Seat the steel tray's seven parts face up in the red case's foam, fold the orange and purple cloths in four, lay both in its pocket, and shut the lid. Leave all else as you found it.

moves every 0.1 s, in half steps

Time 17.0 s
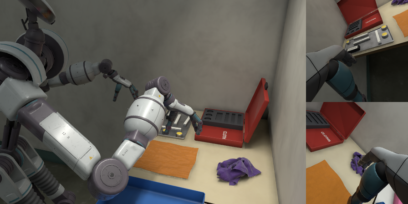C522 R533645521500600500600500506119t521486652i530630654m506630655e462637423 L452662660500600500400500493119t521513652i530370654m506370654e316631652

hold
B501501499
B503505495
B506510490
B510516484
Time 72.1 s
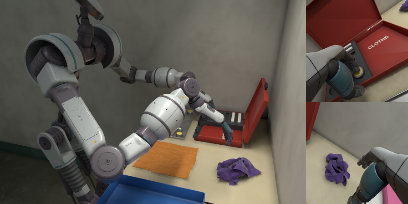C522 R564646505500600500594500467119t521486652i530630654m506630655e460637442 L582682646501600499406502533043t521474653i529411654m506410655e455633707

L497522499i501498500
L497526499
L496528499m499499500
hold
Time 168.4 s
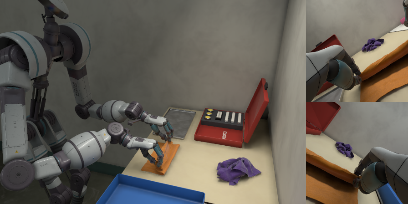C522 R505687516547587484582450472000t522552651i531570654m506567652e369659457 L519688573547587484418550528000t523447652i529430655m506436653e385679661

R507516496 L506514498497500499500
R506512498 L504510499
hold
hold
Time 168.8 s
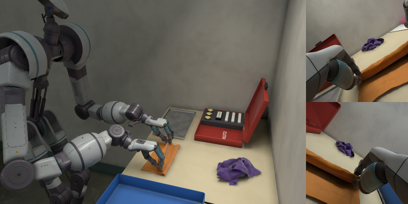C522 R506689515547587484582450472000t522552651i531570654m506567652e369660457 L519689573548586483418551528000t523447652i529430655m506436653e384680660

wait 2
Rt501512496i499490496m501500500 Lt501485494i500513495m500500499
R498498501t500498499i499501498m500509501 Lt500501498i500501498m500490501
Rt500482502i499514500m500518502 L498498501t499519501i500487500m500480502
R498496501t500476502i500518500m500518501 Lt499525501i500483500m500479502
Rt500477502i500517501m500513501e505494494 L498498501t499524501i500482500m500484501
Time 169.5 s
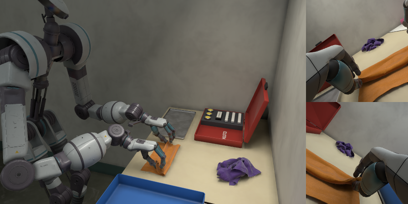C522 R505689516547587484582450472022t522539653i530581654m506582654e368660457 L519689573548586483418551528021t522461653i530420655m506419654e384679660

R498498501t500488501i500508501 L498498501t499512500i500491500m500493500
R498498501t500496500 Li500497500
R496498501 L498498501
L500498500t500499500i500501500
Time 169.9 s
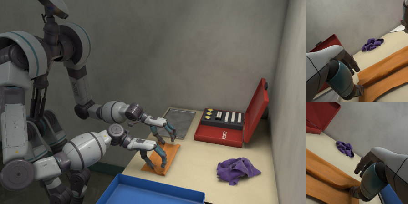C522 R505689516547587484582450472041t522527653i530589655m506588654e369659457 L519689573548586483418551528041t521473653i530411655m506412654e384679660

hold
hold
hold
R498500501 L498500501
R494500502 L494500502
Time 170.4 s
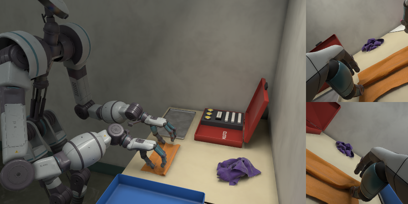C522 R504688516547587484582450472040t522527653i530589655m506588654e369659457 L519689573548586483418551528040t521472653i530412655m506412654e384679660

R487500504 L489498504e494498508
R479498507 L483498505e489496512
R473498508 L479498507
R469496509 L475496508
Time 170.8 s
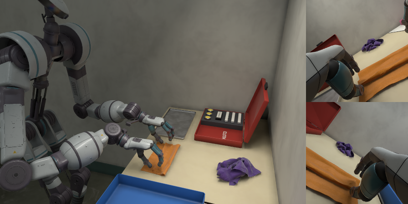C522 R500688517547587484582450472040t522527653i530589655m506588654e366659456 L515688574548586483418551528040t521472653i530412655m506412654e381679662

R468496510 L475494508501500502500
R468492510501500502500 L475490508
R469488509501500504500 L475488508501500504500
R471486509502500506500e493496492 L477486507504500505500
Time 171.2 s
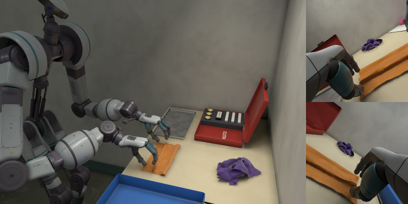C522 R494686519546588484583452472040t522527653i530589655m506588654e362660456 L510686576546587484418549528040t521472653i530412655m506412654e377678664

R474480510502500506500e500494492 L479480507504500507500
R476478510502500508500 L481480508503500510500
R478480509502500508500 L485480507502500508500
R481482506502500508500 L487482506502500508500
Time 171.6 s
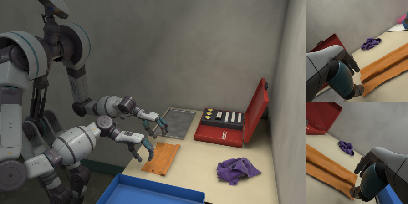C522 R489682521542590486585456471040t522527653i530589655m506588654e362659455 L506682578542590485415544529040t521472653i530412655m506412654e378677667

R489488504 L490486503
R494492502 L496490501501500504500
R498498501501500502500
L500498500
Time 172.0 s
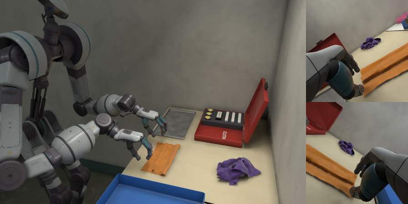C522 R487681522540591486586458471040t522527653i530589655m506588654e362659455 L505681578540591486414542530040t521472653i530412655m506412654e380677667

hold
hold
hold
R504500499501500502500t500504500i500495500m500497500 L504500499501500502500t500497500i500504500m500503500
R510500499501500504500t500508500i500492500m500493500 L509500495502500506500t500494500i500507500m500507500
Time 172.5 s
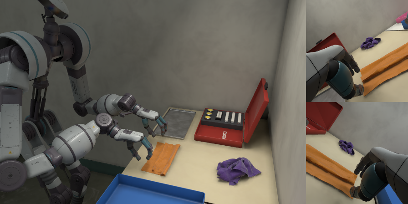C522 R488681522539591487586459470037t522529653i530586655m506586654e362658454 L506681578539591486414541530037t521471653i530414655m506413654e380677667

R520500496503500510500t500511500i500489500m500490500 L519500492503500510500t500491500i500505500m500510500
R527500494504500513500t500511500i500489500m500489500 L526500488504500513500t500497500i500505500m500505500
R537500493505500517500t500510500i500494500m500490500e551490501 L535500485505500517500t500497500i500505500m500504500
R544500493507500521500t500503500i500494500m500495500 L540502481508500520500t500498500
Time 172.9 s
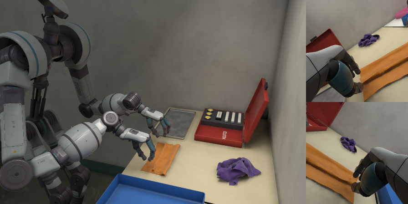C522 R493681521530595490590468469012t522542653i530575655m506574655e368658455 L511681576530595490410532531024t521465653i530421655m506421654e390678664

R547502490507500521500t500503500i500496500m500496500 L543504483508500520500t500497500
R545504490507500521500i500497499m500499500 L540504481507500521500t500499500i500502500
R541506491506500519500t500508498i500494498m500497499 L536504482506500519500t501493498i500506498m500503499
R539504492506500519500t499502500i500499500m500499500 L535504483506500519500t500499500i501500500m499500500
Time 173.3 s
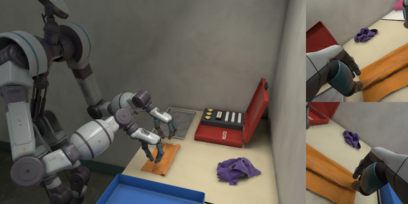C522 R502682519516598494593483468004t522546652i530569654m506571654e380656456 L518682572516599495407517532016t522461652i530425654m506423654e406678657

R537508493505500517500t500504499i500497500m500498500e546488507 L535510485505500517500t500496499i500502499m500501499
R537510491505500515500t501508498i500495498m500497499e541488504 L536512487505500515500t500494499i500503499m500502499
R534518489504500513500t500499500i500501500m500501500e533492506 L532518488505500515500t500501501i500498501m500499501
R529524493506500513500e526496511 L528524489504500513500m500499501
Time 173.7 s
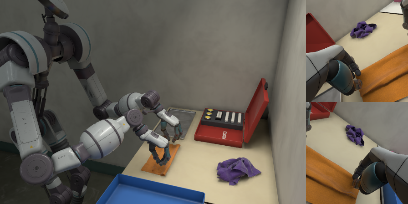C522 R508685517505600497594494468000t522549652i530568654m506570654e388654458 L524686569505600499406505532013t522458652i530425654m506423654e417677650

R524526495505500509500e519498509 L522526491503500510500i500496501m500498501
R517522495502500508500t500497501 L517522493502500508500
R510518497i500501500 L509518495
R508508498501500502500 L507508496
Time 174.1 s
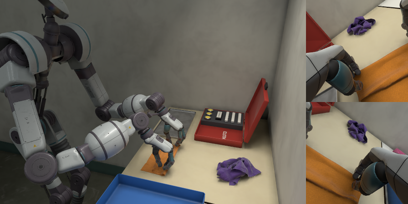C522 R511690516500600499595500467006t521545653i530571654m506571654e392654460 L527690568500600500405500533018t522461653i530423654m506422655e422676647

L502504499500500500500
R500502500
hold
hold
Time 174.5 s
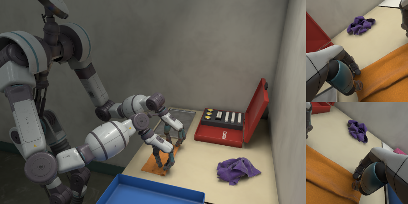C522 R512690516500600500595500468006t521544653i530571654m506571654e392654460 L527690568500600500405500533018t522461653i530423654m506422655e422676647

hold
R500504500501500502500 L500504500501500502500
R500508500 L502508499
R502508499501500502500 L502510499501500502500
R502508499501500502500 L502508499501500502500
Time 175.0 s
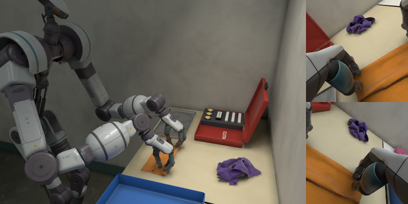C522 R512691516499600500595501468006t521544653i530571654m506571654e392654460 L528692568499600501405499533018t522461653i530423654m506422655e422676647

L500504500
hold
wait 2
R500502500 L500502500
R500504500
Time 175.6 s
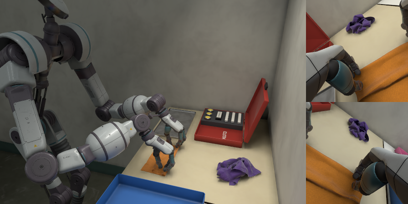C522 R512692516498600500595501468006t521544653i530571654m506571654e392654460 L527692568498600501405498533018t522461653i530423654m506422655e422676647

R500504500 L500504500
R500504500 L500504500
R500504500 L500504500
R498504501 L500504500
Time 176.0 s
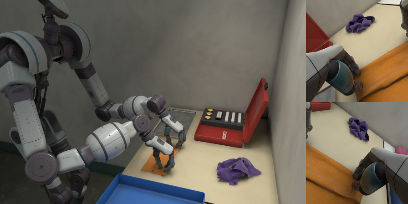C522 R512693516498600500595502468006t521544653i530571654m506571654e392654460 L527693568498600501405498533018t522461653i530423654m506422655e422676647

R500504500 L500504500
R500504500
R500504500t500498500i500503500m500503500 L499504498t500502500i500498500m500498500
R496504501 L498504501t500503500i500497500
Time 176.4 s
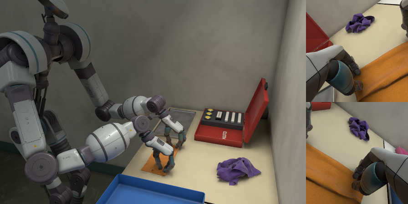C522 R512693516498600500595501468007t521544653i530571654m506572654e392654461 L527693568498600501405498533019t522461653i530423654m506422655e422677647

R494504502t500496500i500504500m500504500 L496502501t500504500i500496500m500497500
R494504502t500495500i500505500 L494502502t500505500i500495501m500496500
R496504501t500494500i500505500m500503500 L496504501t500505500i500495501m500496500
R496504501t500493501i500506501m500503501 L496504501t500506500i500495501m500496500
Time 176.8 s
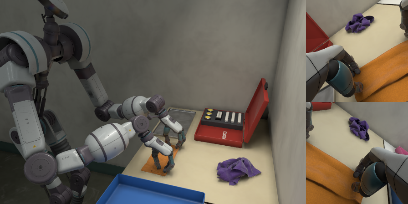C522 R511694517499600500595501468015t521540653i530576654m506576654e391655461 L526693568499600501405499533027t521466653i530419655m506418654e421677647

R494504502t500493500i500506501m500504500 L496502501t500506500i500494500m500496500
R494504502t500493500i500508501m500505500 L496502501t500506500i500493500m500495500
R494504502t500493500i500508501m500506500 L497504503t500505500i500494500m500495500
R496504501t500493500i500508501m500505500 Lt500503500i500494500m500497500
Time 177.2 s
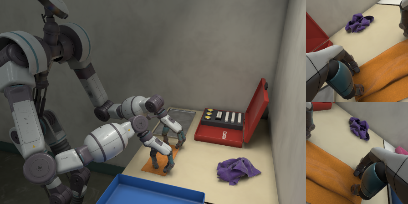C522 R509693517499600500595501468028t521533653i530581654m506581654e390655460 L526693569499600501405499533038t521472653i530413655m506413654e420677648

R496504501i500508500m500504500 L496504501t500503500i500494500m500496500
R496506501t500499500i500508500 L496504501t500503500
R494504500t500499500i500509500m500503500 L496502501t500505500i500494500m500495500
R494504500m500503500 L496504501m500496501
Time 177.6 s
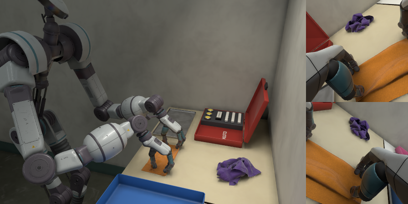C522 R508693517499600500595501468037t521530653i530588654m506585654e390655460 L525693569499600501405499533045t521475653i530408654m506409654e419677648

R494504502t500497501i500508501m500505501 L496504501t500505500i500494500m500495501
R496504501
R496504501t500495500i500507500m500506500 L496504501t501505500i500495500m500495500
R496506501t500495500i501505501m500505500 L496502501t500502501m500496501
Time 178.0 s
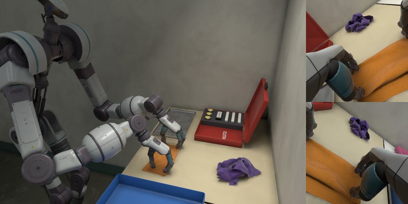C522 R507693518499600500595501468045t521527654i530594655m506590655e389655460 L524693569499600501405499533054t521479653i530404654m506405654e419677648

R496504501t501495500i501505501m500505500 L496502501t500502501i500496501m500495501
R496504501t501495500i501504501m500505500 L498504501m500496501
R496504501t500495500i500505500m500506500 L498504501t500501499i500496500m500494500
R496506501t500497500m500502500 L498504501t500501500i500498500
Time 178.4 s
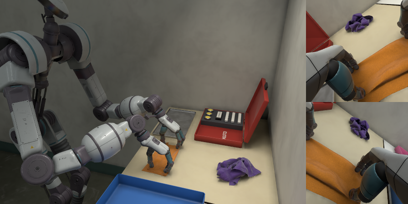C522 R506693518499600500595501468056t522521653i530598655m506597654e388656460 L523693569499600501405499533060t521481654i530400655m506401654e418677649

R496504501t500499500m500499500 L498504501
R498504501i500501500 Lt500499500i500499500
Rt500504500i500499500m500499500 Lt500493499i500504499m500502500
Rt500508499i500494499m500499499 Lt501487498i500508499m500505499
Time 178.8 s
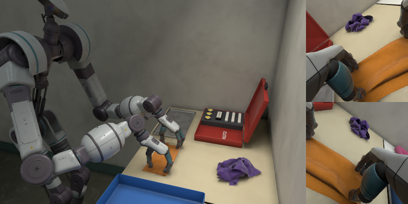C522 R506693518499600500595501468057t522520653i530600655m506596654e388656460 L523693570499600501405499533061t521480653i530399655m506399654e417677649

Rt501512498i500491499m500497499 Lt501483497i500512499m500507499
Rt500510498 Lt501488499i500508500m500506500
Rt500505500 Lt500496500m500504501
Rt500500501m500498500 Lt500501501m500503501
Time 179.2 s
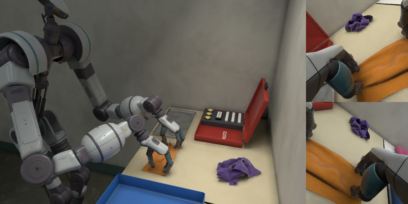C522 R506693518499600500595501468041t522532652i530592654m506594654e388656460 L523693569499600501405499533037t522465651i530410654m506406653e418677649

Rt500498501 Lt499503501m500503501
Rm500498501
Ri500500501 Lt499502500
Rt500499500 Lt500502500m500501500
R498504501t500497500i500501500m500501500 L498502501t500504500i500498500m500499500
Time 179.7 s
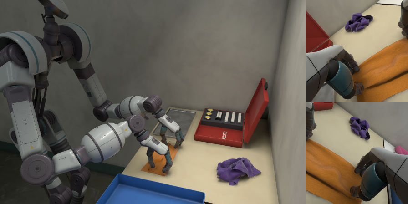C522 R506693518499600500595501468041t522530653i530591655m506592654e388656460 L523693569499600501405499533039t521468652i530410654m506409654e418677649

R496504501t500496501i499500500m500499500 Lt500504501i500499500m500501500
R494504502t500492501i500503500m500503500 L499502503t500509501i500496501m500497501
R494504502t500496500i500500501m500501500 L499502503t500505501i500499501m500500501
R494504502t500493500i500503500m500505500 L496502501t500507500i500496500m500495500
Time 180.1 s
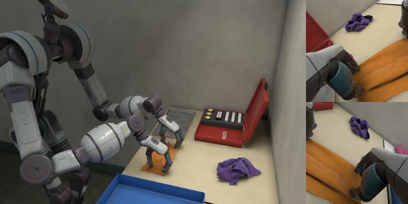C522 R505693518499600500595501468049t522524653i530594655m506593654e387656460 L522693570499600501405499533048t521476653i530407655m506408654e417677649

R494504502t500498500i500501500m500501500 Lt500501500i500499500m500498500
R494504502t500496500i500504500m500503500 L498504501t500504500i500497500m500495500
R494504502t500499500i500502500m500501500 L498502501t500501500i500499500m500497501
R494504502t500496500i500505500m500504500 Lt500504500i500496500m500493501
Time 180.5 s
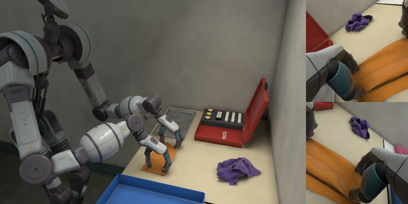C522 R504693519499600500595501468056t521520653i530597655m506596654e387656460 L522693570499600501405499533054t521479653i530405655m506405654e417678649

R494504502t500499500i500502500m500501500 L498502501t500501500i500498500m500496501
R494504502t500496500i500505500m500504500 L496502501t500504500i500496500m500493500
R494504502t500499500i500502500m500502500 Lt500501500i500499500m500496500
R494504502t500495500i500505500m500505500 L498504501t500504500i500497500m499493500
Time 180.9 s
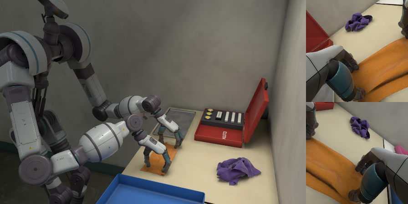C522 R503693519499600500595501468062t521518653i530601655m506600654e386656460 L521693570499600501405499533061t521482653i530401655m506400654e416678650

R494504502t500498500i501502500m500503500 L498502501t500502500i500499500m499496501
R494504502t500494500i501505500m500506500 Lt500505500i500496500m500493501
R494504502t500498500i501503500m500503500 L498502501t500502500i500499500m500496501
R494504502t500495500i500505499m500506500 L498504501t500504500i500496500m500494500
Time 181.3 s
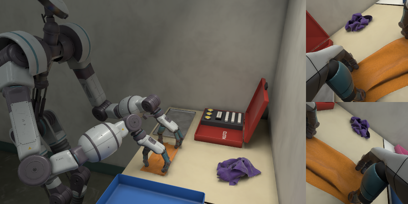C522 R502693519499600500595501468071t521514653i530605655m506604654e385657460 L521693570499600501405499533068t521485653i530399655m506395655e416678650

R494504502t500498500i500503499m500504500 L496504501t500502500i500499500m500497500
R494502502t500495500i500505499m500506500 Lt500505500i500495500m500494500
R496502501t500498500i500502500m500504500 Lt500502500i500499500m500497500
R496502501t500495500i500502501m500506501 L498502501t500504500i500496500m500494500
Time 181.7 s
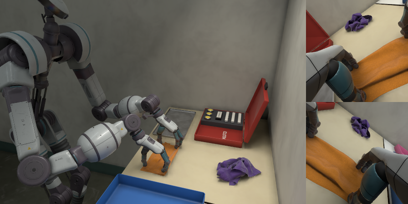C522 R501693520499600500595501468080t521510653i530610654m506609654e384657460 L520693570499600501405499533075t521489653i530395655m506391654e415678650

R496502501t500493500i499503501m500509501 Lt501505500i500495500m500493500
Rt500490500i499506501m500512500
Rt500489500i500508500m501515499
Ri500507500m501513499 Lm501498501
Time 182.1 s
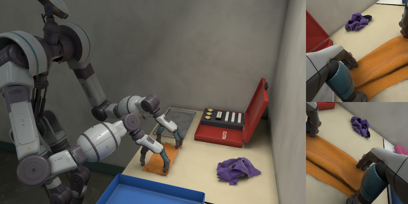C522 R500693520499600500595501468098t521500653i530616655m506621654e384657460 L520693571499600501405499533085t522493653i530390655m506386654e415678650

R500502500503500501500 Lt500501500m501499501
R500502500m500503500 Lm500500501
Rm500499501 Lm500501501
R500500500m500497501 L500500500m500502501
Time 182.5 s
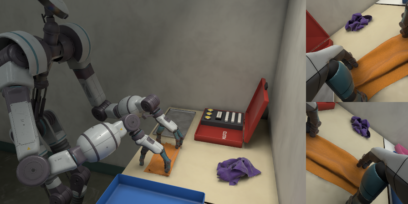C522 R500693520499600501595501468108t521496653i530621655m506628654e384657460 L520693571499600501405499532086t522494653i530390655m506386655e415678650

R500492500500500500500m499496501 L500494500m500503501
R500484500m499495501 L500486500m500503500
R500478500499500498500m500495500 L500480500500500500500m500503500
R500480500m500496500 L498482501m500502499
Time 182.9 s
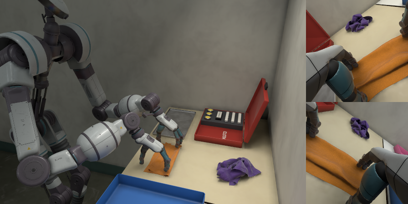C522 R500691520499600501595501468106t521496653i530621655m506623655e384657459 L520691571499600501405499533084t522494653i530390655m506389655e416678650

hold
L500498500
Rm500499500
hold
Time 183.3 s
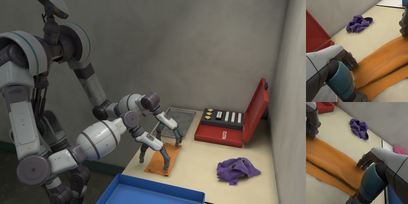C522 R500689520500600500595500468104t521496653i530621655m506621655e384656459 L520690571499600501405499533084t522494653i530390655m506390654e417678650

Rt500501500i500499500 Lt500499500i500501500m500501500
R500500500t500504500i500496500m500496500 L500500500t500495500i500504500m500505500
R502498499t500508500i500492500m500493500 L502498499t500492500i500508500m500508500
R505498496t500510500i500490500m500490500 L504498499t500489500i500510500m500510500
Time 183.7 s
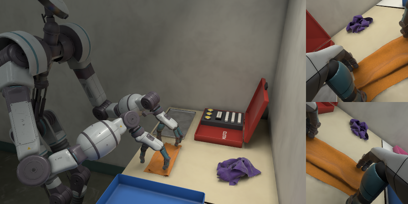C522 R500689520500600500595500468093t521502653i530615655m506616655e385656459 L520689571499600501405499533072t522489653i530396655m506396654e417677650

R509498495t500511500i500489500m500489500 L506496498t500489500i500511500m500511500
R513498494t500511500i500489500m500489500 L507496496t500489500i500511500m500511500
R515494493t500511500i500489500m500489500 L511494495t500490500i500511500m500511500
R515494493t500510500i500489500m500489500 L513496494t500491500i500505500m500505500
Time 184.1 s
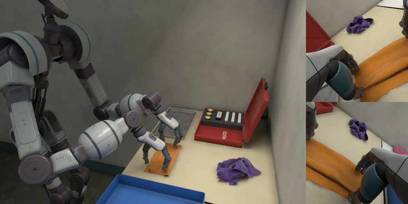C522 R503688519500600500595501468066t521515653i530601655m506602655e386656459 L522688570499600501405499533046t522476653i530409655m506410655e418677649

R515496493t500509500i500489500m500489500 L513496496t500498500i500505500m500505500
R517498493t500509500i500489500m500488500 L511498495t500498500
R517498493t500509500i500495500m500495500 L511498495m500501500
R517498493t500508500i500495500m500495500 L513498494t500492499i500505499m500502499
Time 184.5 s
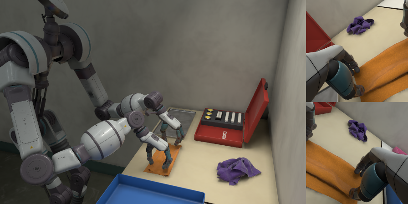C522 R506688517500600500595501468044t521525653i530590655m506590655e388655459 L524688569499600501405498533040t522473653i530413655m506412655e421677647

R517498493t500503500m500497500 L513498496t500499500i500501500m499500500
R517500493t500499500i500499500m500499500 L513500496t500499500i500499500
R515502493t501506499i500495499m500497499e511492496 L513502494i500498500
R515502493t500501500i500499500m500499500 L513502494i500499500
